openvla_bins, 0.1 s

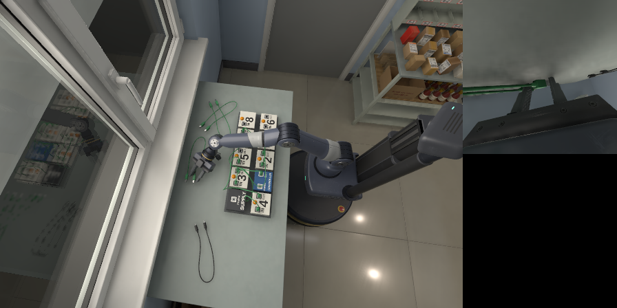R -190 118 1185, -53 80 29, 76 60 -25, 38. Base. Camera 1935, -1 -38 -93

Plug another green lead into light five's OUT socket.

128 128 128 128 128 128 88 128 128 128
